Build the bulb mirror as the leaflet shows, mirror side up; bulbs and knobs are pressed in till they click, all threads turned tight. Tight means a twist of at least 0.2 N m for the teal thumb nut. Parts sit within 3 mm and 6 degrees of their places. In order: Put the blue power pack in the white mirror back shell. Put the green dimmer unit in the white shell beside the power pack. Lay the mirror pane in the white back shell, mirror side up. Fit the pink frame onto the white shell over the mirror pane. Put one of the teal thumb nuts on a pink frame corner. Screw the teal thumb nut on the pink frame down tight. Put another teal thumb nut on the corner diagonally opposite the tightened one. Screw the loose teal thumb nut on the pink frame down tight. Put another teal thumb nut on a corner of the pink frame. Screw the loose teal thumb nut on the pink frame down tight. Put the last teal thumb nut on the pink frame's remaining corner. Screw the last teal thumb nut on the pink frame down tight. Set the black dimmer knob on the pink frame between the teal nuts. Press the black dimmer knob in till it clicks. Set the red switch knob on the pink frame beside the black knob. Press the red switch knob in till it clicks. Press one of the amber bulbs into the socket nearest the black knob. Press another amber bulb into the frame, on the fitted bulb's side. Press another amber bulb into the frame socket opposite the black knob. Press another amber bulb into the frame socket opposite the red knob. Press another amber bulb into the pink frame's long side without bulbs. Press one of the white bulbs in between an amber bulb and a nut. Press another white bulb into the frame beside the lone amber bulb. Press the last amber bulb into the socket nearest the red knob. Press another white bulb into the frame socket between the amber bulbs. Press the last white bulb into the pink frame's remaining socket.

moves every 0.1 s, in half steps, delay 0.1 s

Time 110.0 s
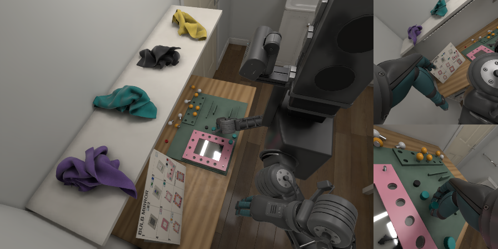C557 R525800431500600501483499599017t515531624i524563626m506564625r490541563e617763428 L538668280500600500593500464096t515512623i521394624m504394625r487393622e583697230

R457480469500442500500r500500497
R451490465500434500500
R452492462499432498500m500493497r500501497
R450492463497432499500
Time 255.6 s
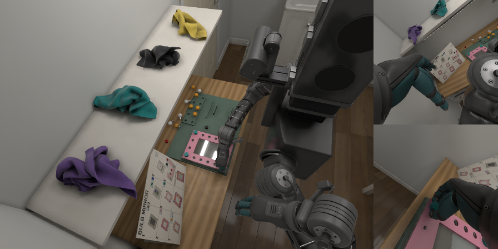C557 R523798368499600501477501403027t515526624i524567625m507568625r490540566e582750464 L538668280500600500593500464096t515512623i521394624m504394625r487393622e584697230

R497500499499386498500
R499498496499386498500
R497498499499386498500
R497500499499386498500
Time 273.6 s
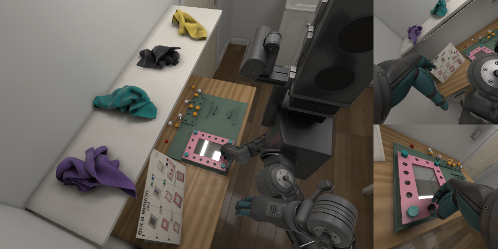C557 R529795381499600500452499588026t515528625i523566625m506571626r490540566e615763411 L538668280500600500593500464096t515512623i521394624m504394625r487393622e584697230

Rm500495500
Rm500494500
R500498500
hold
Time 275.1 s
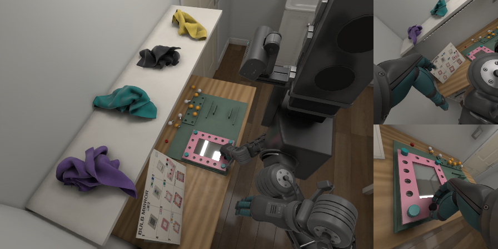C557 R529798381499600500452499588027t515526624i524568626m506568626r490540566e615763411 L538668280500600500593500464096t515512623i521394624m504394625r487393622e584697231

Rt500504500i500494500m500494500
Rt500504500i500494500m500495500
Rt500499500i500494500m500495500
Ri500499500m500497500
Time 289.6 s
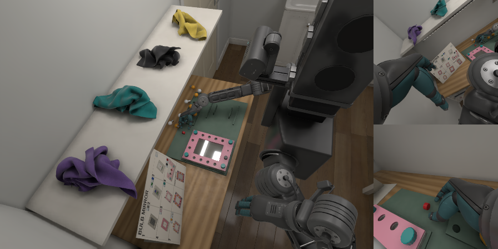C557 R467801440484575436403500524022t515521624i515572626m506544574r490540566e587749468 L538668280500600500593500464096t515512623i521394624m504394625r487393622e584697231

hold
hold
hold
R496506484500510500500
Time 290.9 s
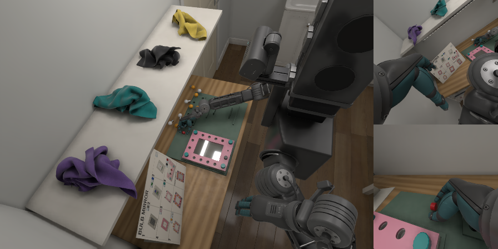C557 R465805434477573436406500534020t515522624i515571626m506544574r490540566e587752463 L538668280500600500593500464096t515512623i521394624m504394625r487393622e584697230

Rt500505500i501493500
Ri501493500
Rt500504500i501493500
Rt500502500i500496499
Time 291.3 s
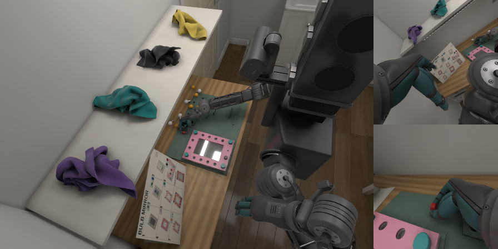C557 R465805434477573436406500534010t515528625i516562626m506544574r490540566e587752463 L538668280500600500593500464096t515512623i521394624m504394625r487393622e584697230

Rt500506498i500492497m500500498r500500498
R501498497502500499500t500508498i501492497m500500497r500500497
R501486496514500497500t500510497i501491497m500500497r500500497
R500474494528500494500t501510498m500500497r500500497
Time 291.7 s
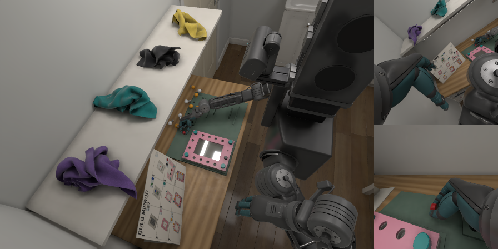C557 R465805433477574437406499534009t515528625i516560626m506544573r490540564e587752463 L538668280500600500593500464096t515512623i521394624m504394625r487393622e584697230

R497478492545500490500t501509498m500500497r500500497
R497490491559502487500m500500497r500500497
R496494489565502485500
R498496488567500484500m500500497r500501498
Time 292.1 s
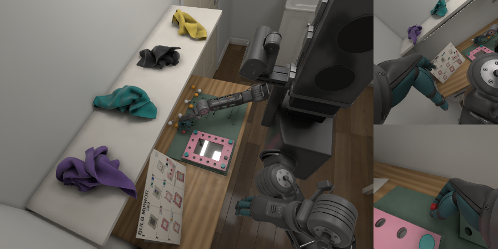C557 R465801433481588456406496533008t515529624i516560626m506544569r490541561e586754460 L538668280500600500593500464096t515512623i521394624m504394625r487393622e584697230

R496498489567500484500
R498500488567500484500
R497500486567500484500m500500498r500501498
R498502488567500484500
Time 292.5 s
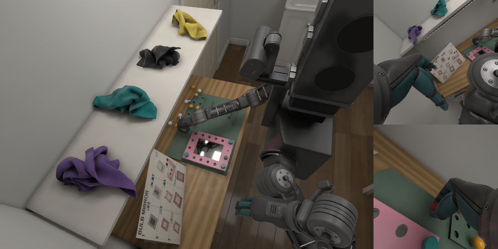C557 R465801432493599507405491531008t515529624i516560626m506544566r490541559e577755452 L538668280500600500593500464096t515512623i521394624m504394625r487393622e584697230

R495504487566500482500
R498506488566500482500
R497510491557500486500e449486459
R500516494543500489500
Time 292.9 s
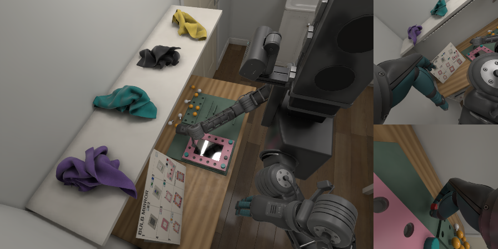C557 R464801432503588547404489527009t515529624i516560626m506545565r490542557e566753443 L538668280500600500593500464096t515512623i521394624m504394625r487393622e584697230

R499518498523500494500
R501518497
R500512500
R500506500500500500500
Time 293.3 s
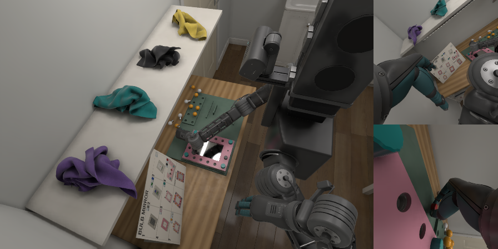C557 R464804431508573568404488524009t515529624i516560626m506545565r490542557e561752438 L538668280500600500593500464096t515512623i521394624m504394625r487393622e584697230

hold
Rt502508498i501493498
Rt502505499i501495499r500500501
Rt500502500i500498500r500500501
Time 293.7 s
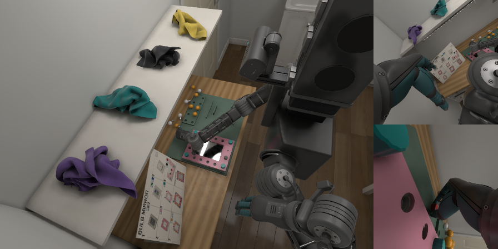C557 R464805431508572569404488524008t514529624i516560626m506545565r490542557e561752437 L538668280500600500593500464096t515512623i521394624m504394625r487393622e584697230

Rt500499500i500501500r500500499
Rt500497500i500503499r500500499
Rt500494500i499504499
Rt501489500i499512499m500499503r500499504
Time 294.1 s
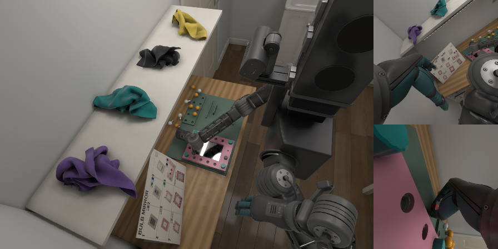C557 R464805431508573568404488524010t514528624i515561626m506544565r490542557e561752437 L538668280500600500593500464096t515512623i521394624m504394625r487393622e584697230

Rt502489500i500510500m500498504r500499505
R500500500t502490500i500506500m500498505r500499505
Rt503493500m500500506r500499505
Rt503495500i500499500m500501505r500499504
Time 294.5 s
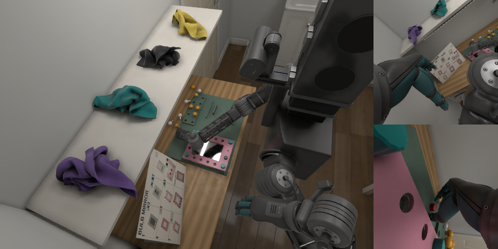C557 R464805431508572568404488524024t513519624i515572625m506542569r490541561e561752438 L538668280500600500593500464096t515512623i521394624m504394625r487393622e584697230

Rm500500502
Rt504497501m500501502r500500502
Rt504498501r500500501
R501498497
R500472489t504499501
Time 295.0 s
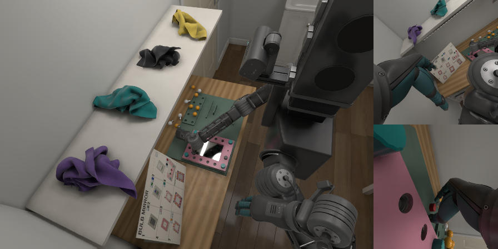C557 R464805431508572568404488524026t514517624i515572625m506543574r490540566e561752438 L538668280500600500593500464096t515512623i521394624m504394625r487393622e584697230

R500444481
R497430486t500504500
R498438494t498506499
R500462500
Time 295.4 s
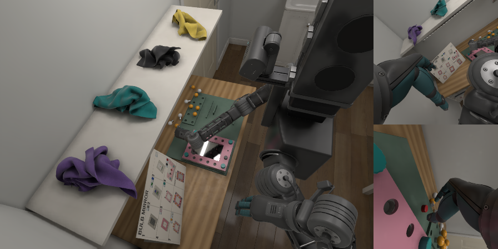C557 R464795429508573568404488524026t517516625i515572625m506544574r490540566e560752438 L538668280500600500593500464096t515512623i521394624m504394625r487393622e584697230

hold
R500498500t499501500
hold
hold
hold
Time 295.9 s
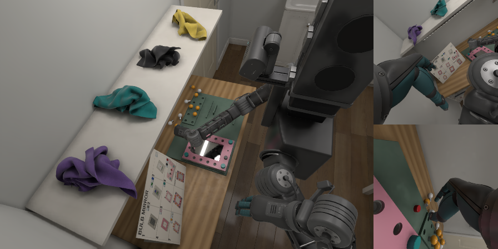C557 R464790428508573568404488524021t515522624i515572625m506544574r490540566e560751439 L538668280500600500593500464096t515512623i521394624m504394625r487393622e584697230

Rt500499501i500502501
Rt500492502i501510502m499501509
Rt500481502i502518502m498514535
Rt500473499i505527499m499536547
Rt500475497i507523497m499557537
Ri506514497m502543515
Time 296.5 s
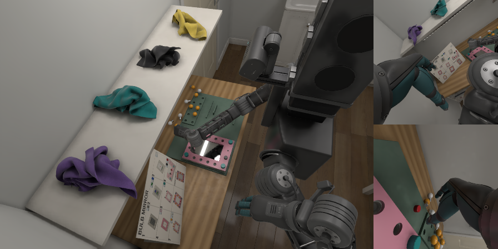C557 R464790428508573568404488524056t515503626i518592627m505557610r490540566e560751439 L538668280500600500593500464096t515512623i521394624m504394625r487393622e584697230

Rm502527501
Rm501511499
hold
hold
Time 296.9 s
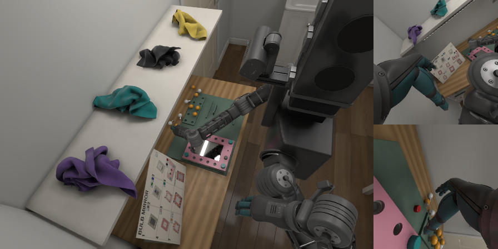C557 R464790428508573568404488524096t515488623i523606624m506604625r490540566e560751439 L538668280500600500593500464096t515512623i521394624m504394625r487393622e584697230

hold
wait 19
R505504507481514513500t500512501i500490501m500492500
R507510514460528525500t500517501i500485501m500487500e524512508
R511514517451534528500i500486500m500487500
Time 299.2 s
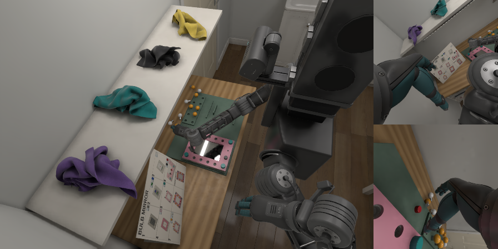C557 R464791429508579561406485531091t515495624i523599625m506601625r490540566e561752439 L538668280500600500593500464096t515512623i521394624m504394625r487393622e584697230

R509512518452536526500t500513500i500489500m500487500
R509512518452538521500t500514500i500487500m500488500
R509514518452540520500t500514500i500487500m500488500
R509514518450542516500t500512500i500488500m500488500e518508504
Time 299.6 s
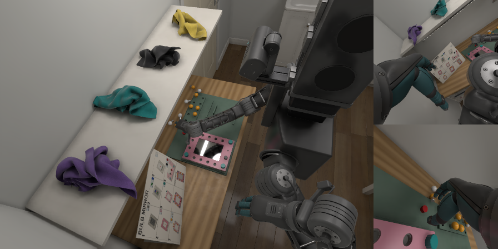C557 R466794432504596528422485560055t515513624i523582625m506584625r490540566e568755439 L538668280500600500593500464096t515512623i521394624m504394625r487393622e584697231

R510516516453538511500t500508500i500495500m500488500e509498524
R505506513470524506500t500502500i500495500m500495500e503494525
R502502506t500502500i500496500m500496500e500496511
Rt500501500i500498500m500499500
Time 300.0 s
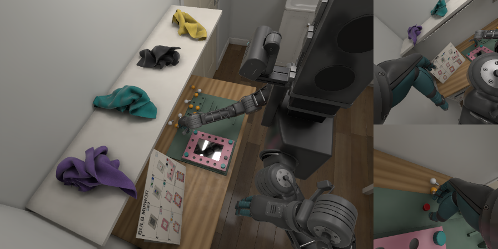C557 R468797434499600500438499578036t515522624i523572625m506573625r490540566e570756442 L538668280500600500593500464096t515512623i521394624m504394625r487393622e584697231

Rt501506499i500497499m500496499r500500497
R497502499t500501500i500499500m500499500r499500500
R492516496t500499500i500501500m500501500r500500501
R485530493t500498501i500501501m500501501
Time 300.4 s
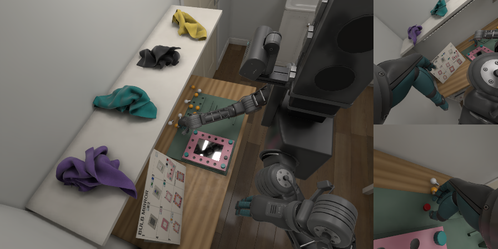C557 R467797433499600501438499578030t515525624i523570625m506570625r490540565e570755442 L538668280500600500593500464096t515512623i521394624m504394625r487393622e584697231

R487534494
R492530496
R497518499
hold
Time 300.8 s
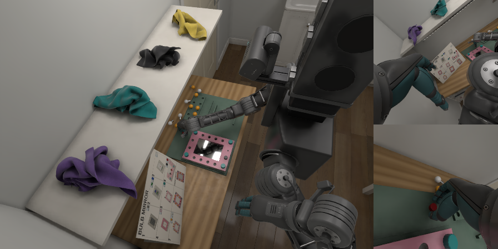C557 R465803432500600501438499578033t515523625i523571626m506571626r490540566e568755440 L538668280500600500593500464096t515512623i521394624m504394625r487393622e584697231

hold
hold
Rt500506500i500494500m500495500
hold
Rt500506500i500493500m500494500
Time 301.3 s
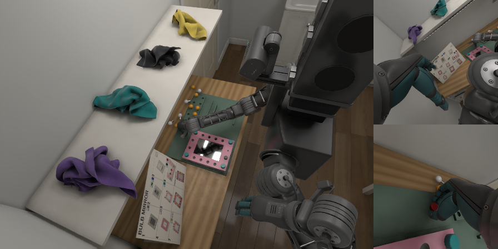C557 R465804432499600501438499578027t515526625i523567626m506568626r490540566e568755440 L538668280500600500593500464096t515512623i521394624m504394625r487393622e584697231

Rt500505500i500493500m500494500
Rt500505500i500493500m500494500
Rt500503500m500494500
Rt500504499i500497499m500498499
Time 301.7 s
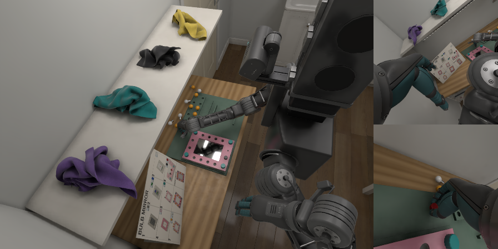C557 R465804432499600501438499578016t515530625i524561626m506562626r490540566e568755440 L538668280500600500593500464096t515512623i521394624m504394625r487393622e584697231

Rt500509497i499496498m500498498r500500499
Rt501514495i499494497m500496497r500500497
Rt501514496m500495498
R500486500i499493498m500494498r500500497
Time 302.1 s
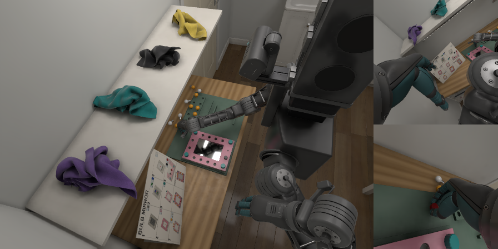C557 R465804432500600501438499578014t515532624i524560626m506562625r490540564e568755440 L538668280500600500593500464096t515512623i521394624m504394625r487393622e584697231

R502462499t501512497r500500497
R519442489500502500500r500500497
R547436472500504500500
R578448457500504500500r500501497e544518503
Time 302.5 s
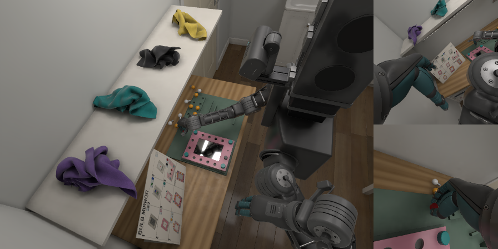C557 R468795431499600501438499579014t515532625i524560626m506562626r490540561e569755440 L538668280500600500593500464096t515512623i521394624m504394625r487393622e584697231

R597470446502506499500e559522500
R608490440501506497500e567524491
R613500436499506498500t502512497r500501498e571522485
R614502438499508498500e573518484
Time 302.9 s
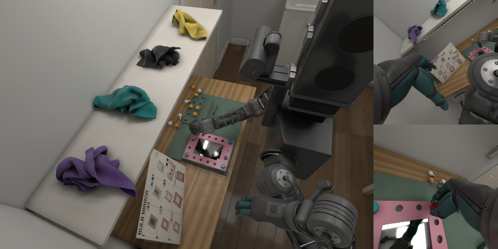C557 R488790419499600501441499581014t515532625i524560626m506562626r490541558e581760440 L538668280500600500593500464096t515512623i521394624m504394625r487393622e584697231

R613502436500508500500e570514483
R611502436500506500500t502512496r500501499e568512482
R611502436501506497500e570510477
R609502437499506498500e581508458
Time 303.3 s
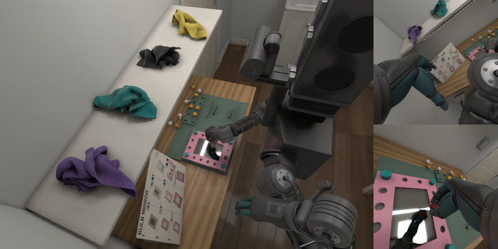C557 R509790407498600501445499584014t516532625i524560626m506562625r490542556e596763437 L538668280500600500593500464096t515512623i521394624m504394625r487393622e584697231

R605500438499506498500e582502455
R587510452499506498500e564498472
R553522470e545496484
R525528487e531496487
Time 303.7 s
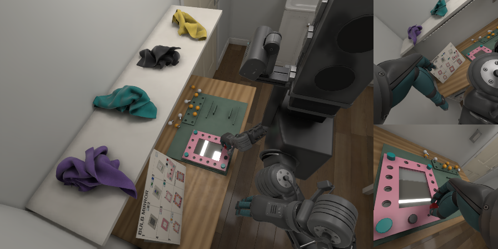C557 R531791394499600500449499586014t516532624i524560626m506562625r490543556e612764430 L538668280500600500593500464096t515512623i521394624m504394625r487393622e584697231

R511516494e516498490
hold
hold
hold
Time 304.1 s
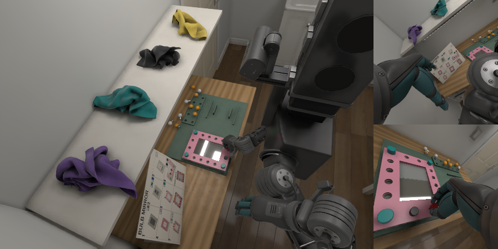C557 R534794393500600500449499586014t516532624i524560626m506562625r490543556e616763428 L538668280500600500593500464096t515512623i521394624m504394625r487393622e584697231

R499504498
R497506499
R499510498
R500510500
R500512500
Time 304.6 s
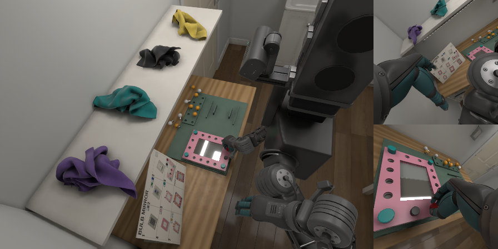C557 R533795393500600500449499586014t516532624i524560626m506562625r490543556e616763428 L538668280500600500593500464096t515512623i521394624m504394625r487393622e584697230

R500510500
R500506500
hold
hold
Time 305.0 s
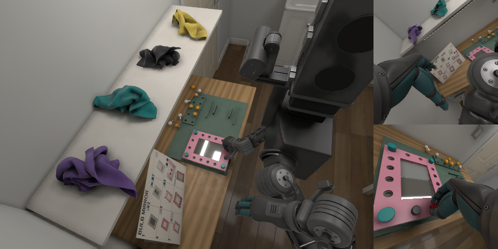C557 R533797393500600500449499586014t516532624i524560626m506562625r490543556e617763428 L538668280500600500593500464096t515512623i521394624m504394625r487393622e584697230

Rt500509498i499495498m500496498
Rt500503499i500498499m500498499
Rt500499500i500501500m500501500
Rt500497500i500503500m500503500
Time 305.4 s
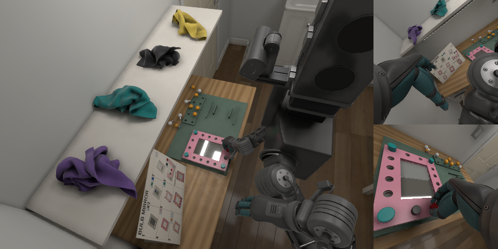C557 R533797393500600500449499586016t516531625i524560626m506562625r490543556e617763428 L538668280500600500593500464096t515512623i521394624m504394625r487393622e584697230

Rt500496500i500505500m500505500
Rt500495500i499507500m500505500r500498504
Rt500498500i499505500m500503500r500497506
Rr500497507
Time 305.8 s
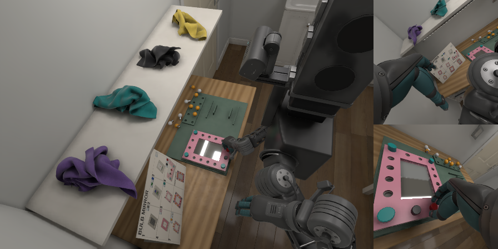C557 R533797393500600500449499586026t515526625i524567626m506567625r490542558e617763428 L538668280500600500593500464096t515512623i521394624m504394625r487393622e584697230

Rr500499506
Ri500499500
R500498500r500501502
R500490500
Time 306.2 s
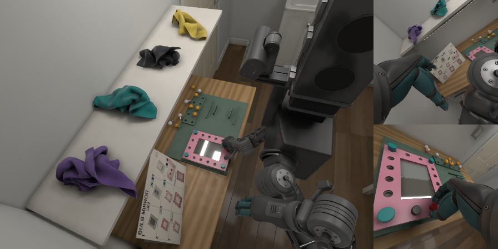C557 R533797393500600500449499586026t515526625i523568626m506568625r490540565e617763428 L538668280500600500593500464096t515512623i521394624m504394625r487393622e584697230

R502482499
R502486499
hold
hold
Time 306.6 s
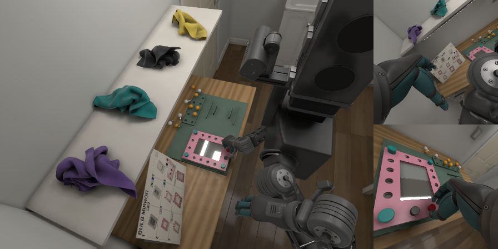C557 R533795393500600500449500586026t515526625i523567626m506568625r490540566e616763428 L538668280500600500593500464096t515512623i521394624m504394625r487393622e584697230

Rt500506500i500494500m500494500
Rt500511500m500489500
Rt499505500i500494500m500495500
Rt499505500i500494500m500495500
Rt500502499i500498499m500498499
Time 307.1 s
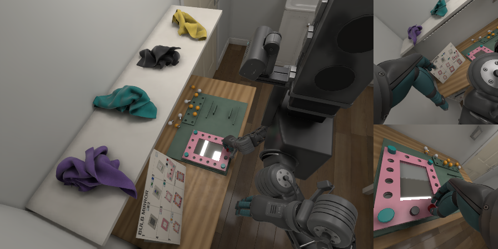C557 R534795393500600500449499586012t515534625i523561626m506560626r490540566e616763428 L538668280500600500593500464096t515512623i521394624m504394625r487393622e584697230

Rt501508497i500496498m500495498r500500498
Rt501510496i499496498m500494497r500500497
R499498498r500500497
Rr500500497
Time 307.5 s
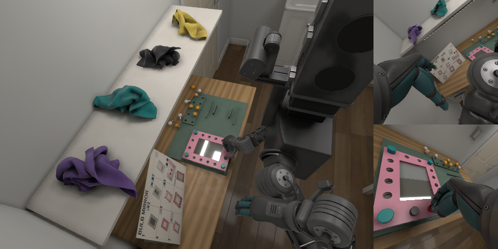C557 R533795393500600501449499586000t516543621i523555624m506558625r490540563e616763428 L538668280500600500593500464096t515512623i521394624m504394625r487393622e584697230

R499500498500500500500t500502500r500500497
Ri500499500r500500497
R501506497r500500497
R501514497r500501497
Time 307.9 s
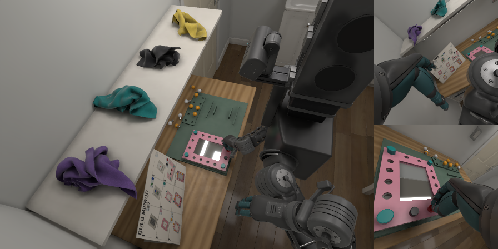C557 R533794393500600501449499586000t516544621i523555624m506557624r490540560e616763428 L538668280500600500593500464096t515512623i521394624m504394625r487393622e584697230

R501520497500500500500
R501520496r500501498
Rr500501499
hold
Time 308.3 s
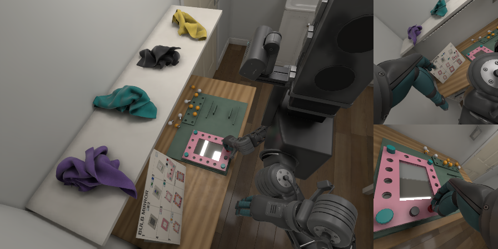C557 R533796394499600501449499586000t515545621i523555624m506558625r490542557e617763428 L538668280500600500593500464096t515512623i521394624m504394625r487393622e584697231

R501508497r500501499
R503498497
R501496496
hold
hold
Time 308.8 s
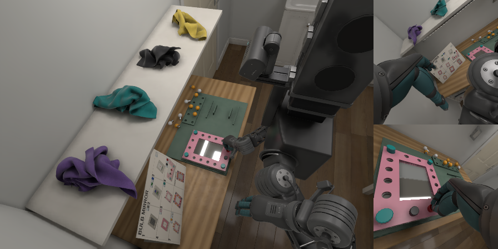C557 R533795394499600501449499586000t515545621i523556624m506558625r490543556e617763427 L538668280500600500593500464096t515512623i521394624m504394625r487393622e584697230

Rt500499500i500500499m500496498r500500501
Rt500492501i500505500m500502499r500499504
Rt500484503i501510501m500508500r500497507
Rt500483503i501511502m500509501r500499506
Rm500507501r500499506
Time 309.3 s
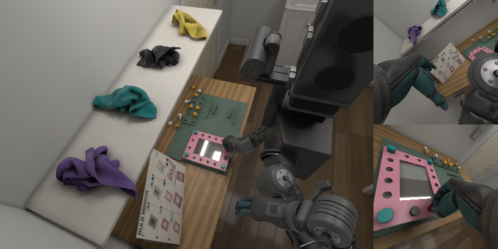C557 R533795393500600501449499586009t515537623i523561624m506561625r490541560e617763427 L538668280500600500593500464096t515512623i521394624m504394625r487393622e584697230

R501500502i500503500r500500504
hold
hold
hold
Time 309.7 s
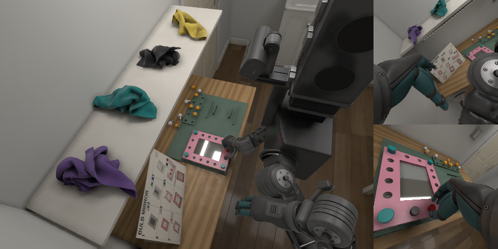C557 R533795393499600501449499586027t515526625i524568625m507568626r490541566e617763427 L538668280500600500593500464096t515512623i521394624m504394625r487393622e584697230

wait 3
R500498500
hold
R500504500
R500516500
R501518502
